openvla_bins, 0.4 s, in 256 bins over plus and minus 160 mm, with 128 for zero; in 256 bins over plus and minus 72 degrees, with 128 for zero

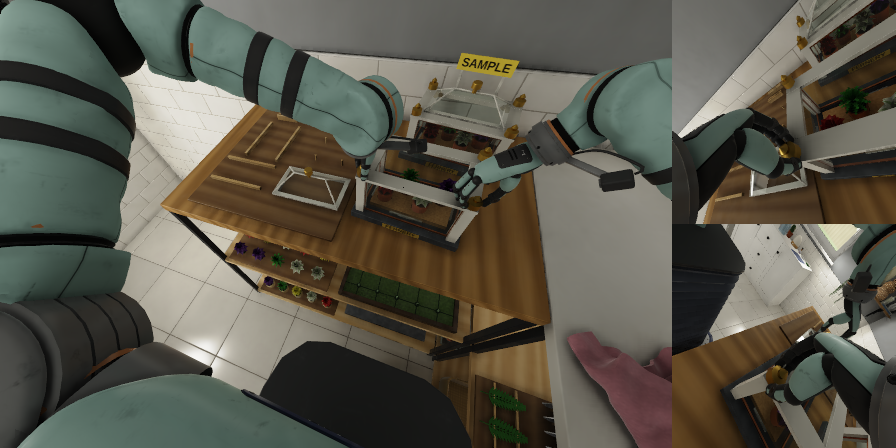R 253 -40 423, 7 55 83, -99 -5 11, 22, tips 12 21 104, 18 55 105, 4 54 105. L 56 -113 486, 7 57 82, 5 82 -57, 22, tips 13 -23 105, 20 -56 105, 5 -59 105. Base. Head 20 47. Camera 494, -6 -55 -83

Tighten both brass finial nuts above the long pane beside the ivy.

128 128 128 129 138 144 13 129 136 126 127 125 127 128 128 127 128 128 128 129 138 144 12 129 122 126 127 130 127 128 131 127 128 128 128 128 128
